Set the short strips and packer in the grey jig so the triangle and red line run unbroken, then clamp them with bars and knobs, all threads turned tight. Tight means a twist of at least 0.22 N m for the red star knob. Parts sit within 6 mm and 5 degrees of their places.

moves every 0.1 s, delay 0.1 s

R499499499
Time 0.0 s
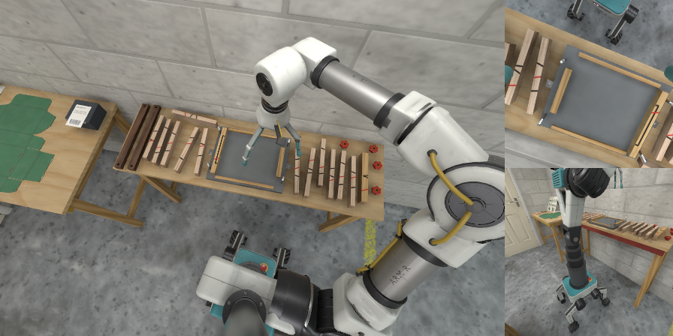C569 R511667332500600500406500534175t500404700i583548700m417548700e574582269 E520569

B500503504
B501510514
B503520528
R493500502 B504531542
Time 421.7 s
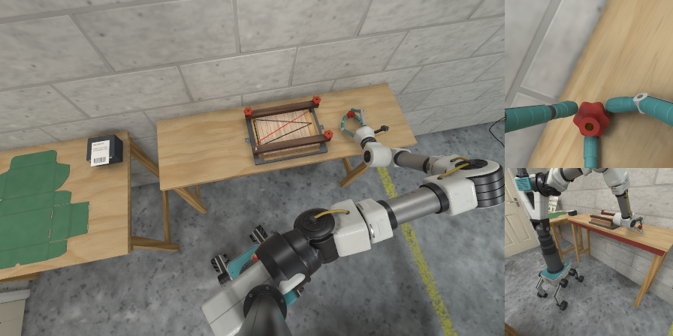C570 R614741407496539592502592461035t500480699i524514697m479514699e629638289 E466569

R499498495
R500498495
R500498495
R500498495
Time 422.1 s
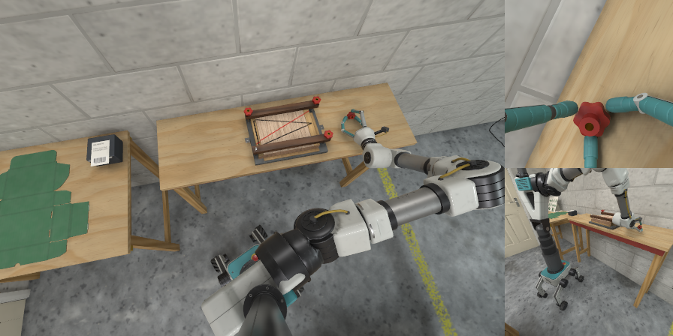C570 R614741406496539592502592461035t500480699i524514697m479514699e629638289 E466569

R499498495
R499498495
hold
hold
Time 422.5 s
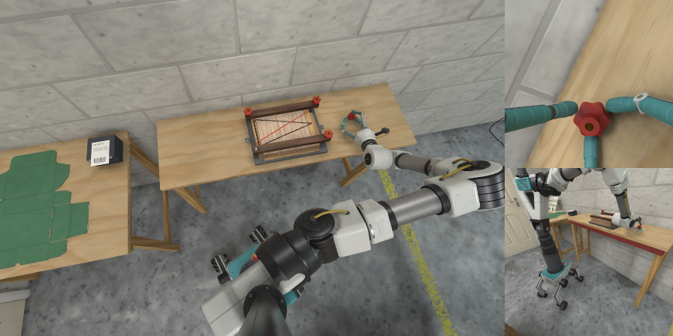C570 R615741405496539592502592461035t500480699i524514697m479514699e629637288 E466569

hold
R499498499i499500501m499499500
Rt500501500
Rt500499500i501500500m500501500
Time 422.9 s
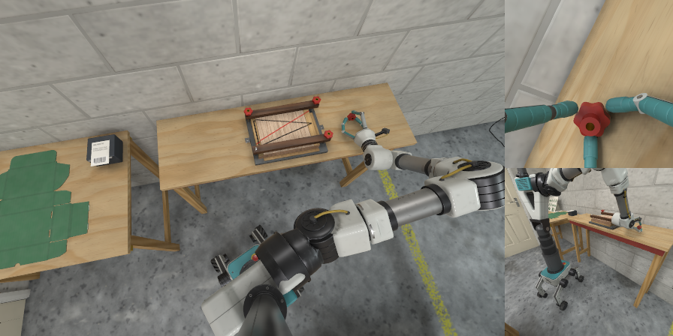C570 R615741404496539592502592461036t500480699i523514697m478514699e629637288 E466569

R499498499t500498500i502501499m500501500
Rt500497500i503501499m499501500
Rt500494500i504502500m497501500
R499498499t500493500i503502501m497500500
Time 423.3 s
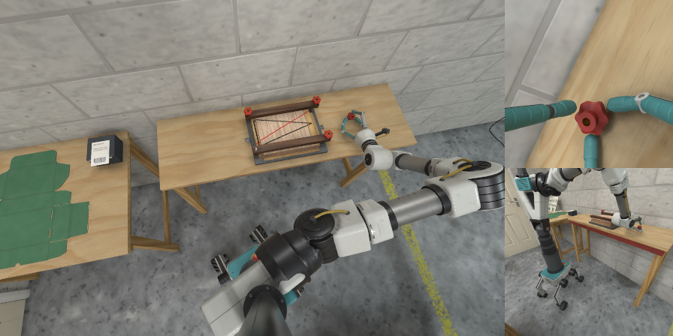C570 R615740404496539592502592461040t500477699i526515697m478516699e629637288 E466569

Rt500494501i502501502
Ri500500502m498500501
R499498499i498499501
R499497499
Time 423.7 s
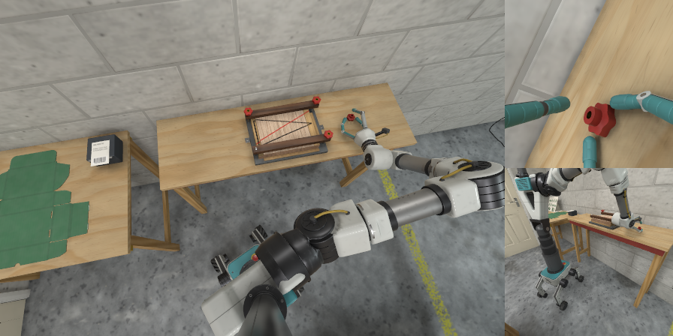C570 R615740404496539592502592461049t500470700i528516699m474516699e629637288 E466569

Rm500499500
hold
hold
R499492494498500500500t500503500i498499501m503498500
R500486491495500500500t500505500i497498501m505497500
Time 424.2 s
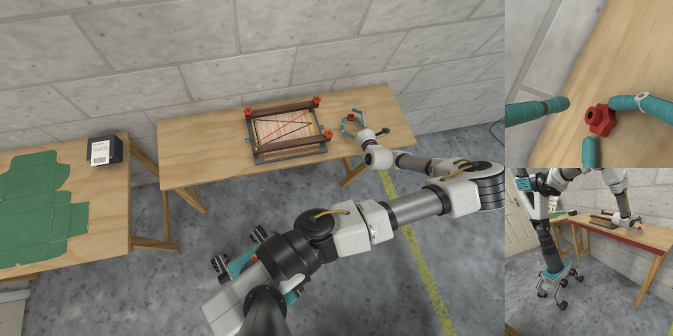C570 R615740404496539592502592461048t500470700i527515699m474515700e629637288 E466569

R500479492488500500500t500505500i496498500
R499476496482500499500t500503499i496498499m504498499
R498478501478500499500t500511497i486492496m513492496
R498482503477500499500t500500501i499499500m500500501
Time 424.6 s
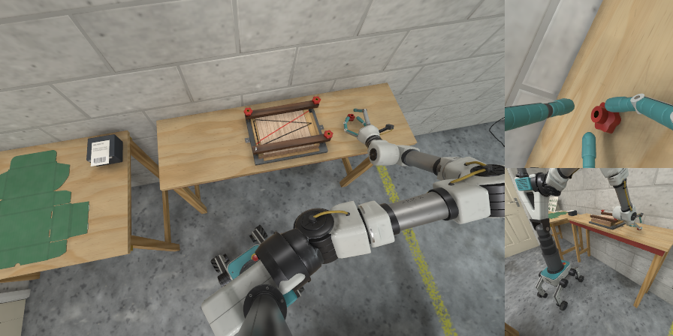C570 R615735402497550587502587450037t500476699i522513699m479512699e628629283 E466569

R499487505476501500500t500497501m496502501
R499491506476502500500
R498493507476502500500
R497494507476501500500
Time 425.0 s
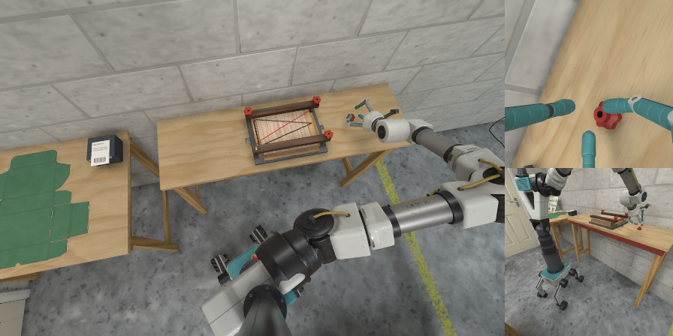C570 R615732403498572569502569428035t500476699i521512699m479512699e628626280 E466569

R498494507476501500500
R498495507476501500500
R499496507476502500500
R498497507477502500500
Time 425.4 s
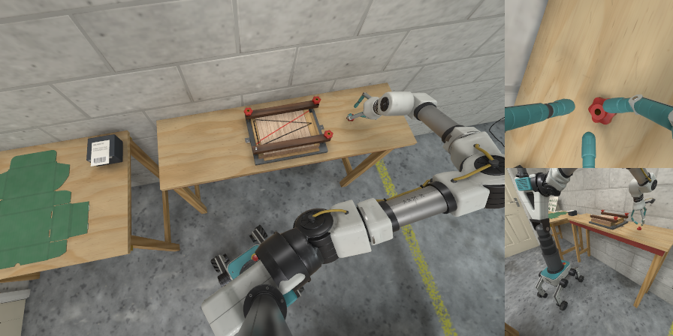C570 R615731405498591542500542409035t500476699i521512699m479512699e625629293 E466569

R499499507477502499500
R499501506477501499500
R499505505478501499500
R499509502480501499500
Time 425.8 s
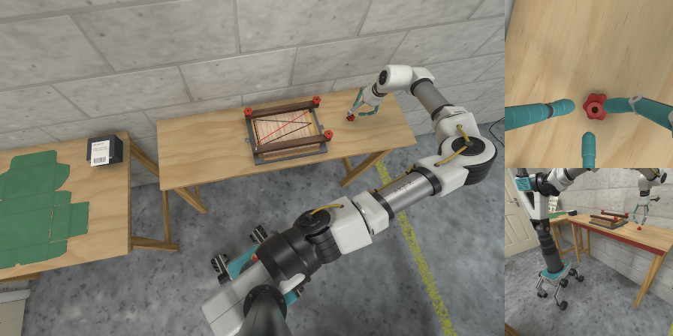C570 R615732406499599515499515401036t500476699i521512699m479512699e620638309 E466569

R500508499486501499500
hold
hold
hold
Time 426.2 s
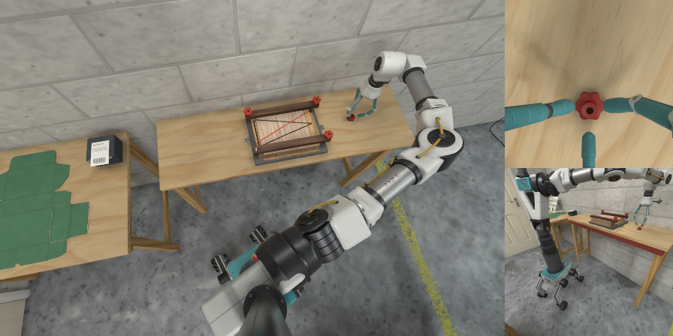C570 R615735405500600500498500400036t500476699i521512699m479512699e617646315 E466569

hold
R499504499
R499510499
R499514498
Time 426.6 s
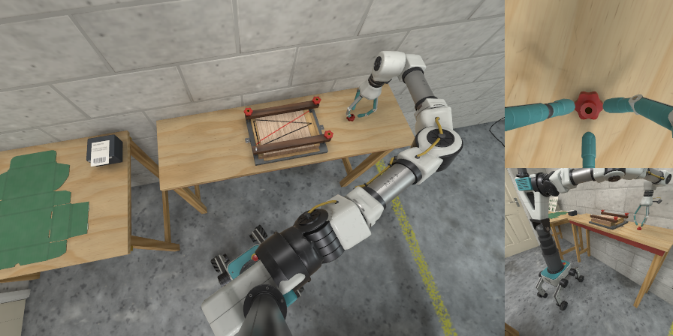C570 R615735405500600500498500400036t500476699i521512699m479512699e618646315 E466569

R499512499
R499507498
hold
hold
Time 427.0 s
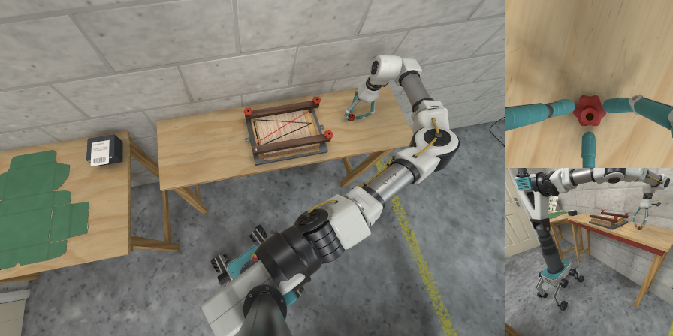C570 R615740405500600500498500400036t500476699i521512699m479512699e617648316 E466569

hold
Rt500502500i498499500m502499500
Rt500504500i496498500m504498500
Rt500504500
Rt500504500i496498500m504498500
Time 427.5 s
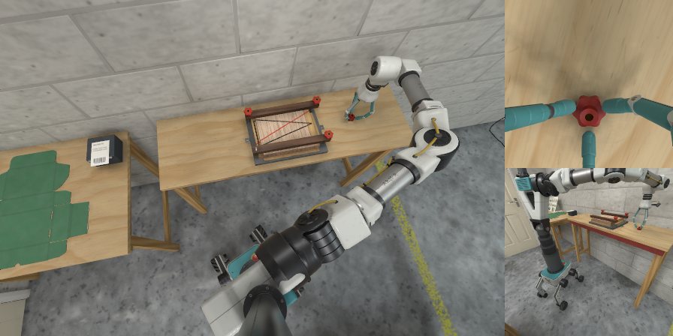C570 R615740405500600500498500400029t500479699i518511699m482511699e617648316 E466569

Rt500504500i496498500m504498500
Rt500504500i496498500m504498500
Rt500504500i496498500m504498500
Rt500504500i496498500m504498500
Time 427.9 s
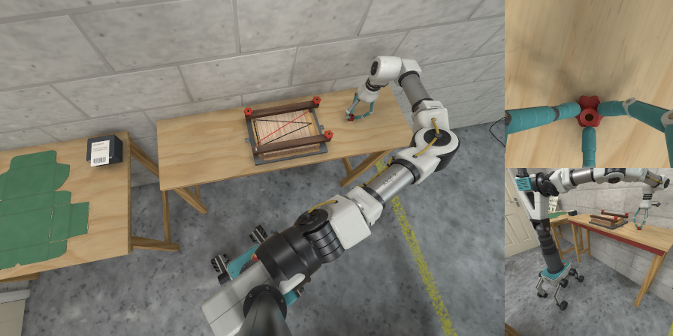C570 R615740405500600500498500400020t500484699i514508699m486508699e617648316 E466569

Rt500504500i496498500m504498500
Rt500503499i495497498m504497498
Rt500511496i486491494m514491494
Rt500518492i477486489m523486489
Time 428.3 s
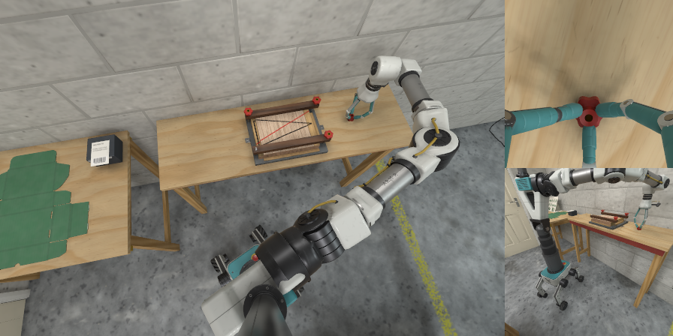C570 R615740405500600500498500400015t500486699i512507699m488507699e617648316 E466569

Rt500520492i475485488m525486488
hold
Rt500512496i484489493m515489493
hold
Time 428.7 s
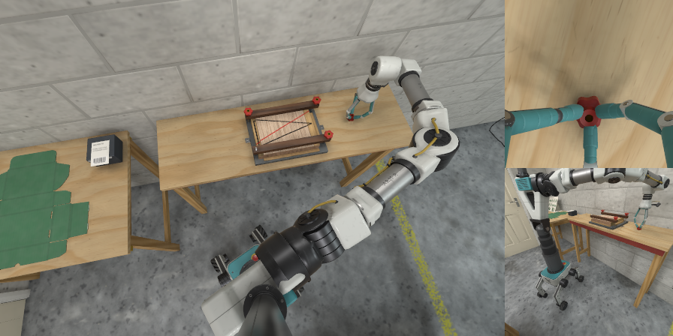C570 R615740405500600500498500400013t500487698i511507699m490508698e617648316 E466569

hold
R500494498501500500500
R500490498502500500500
R500490497508499500500
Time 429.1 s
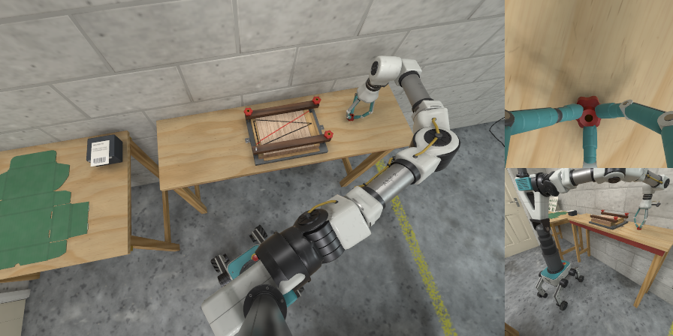C570 R615739405500600501498501400013t500487698i511507699m490507699e618647315 E466569

R499493495513499500500
R500496493517499500500
R500497492518500501500t500514495i482488492m516487493
R501498492519500501500t500513496i484489493m514488494
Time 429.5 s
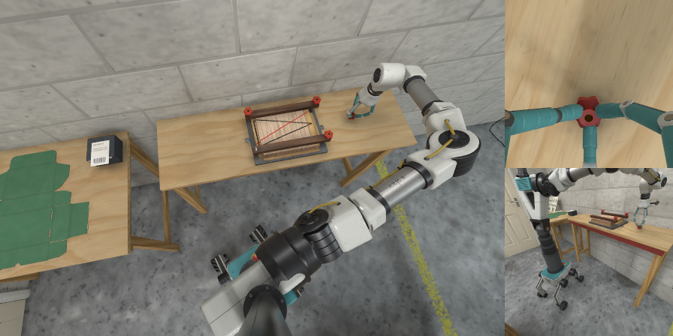C570 R615738405500599516499516401013t500487698i511507699m490507699e620638309 E466569

R500498493519500501500i482488492m516487492
R500499493519499501500i484489493m515488493
R500499493518499501500m515489493
R500500493518499500500
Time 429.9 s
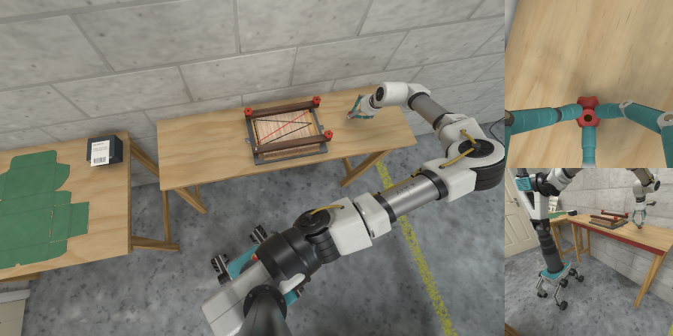C570 R615737405499593538500538407013t500486699i511507699m489506699e623629298 E466569

R500499493518499500500
R500500493519499500500
R500500494519499501500
R500501494519499501500
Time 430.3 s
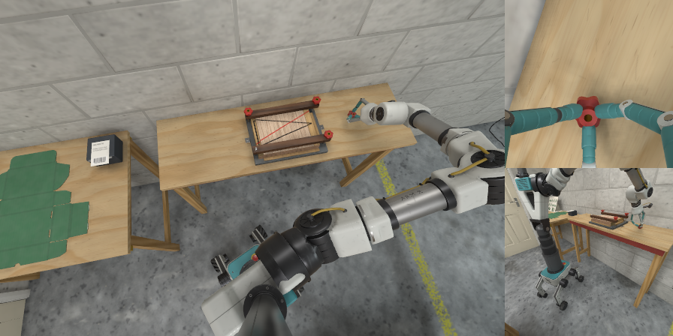C570 R615737404499582557501557418013t500486699i511507699m489506699e625626290 E466569

R498501495518499501500
R498502494518499500500
R498502494518499500500e504510497
R499503494519499500500e504512501
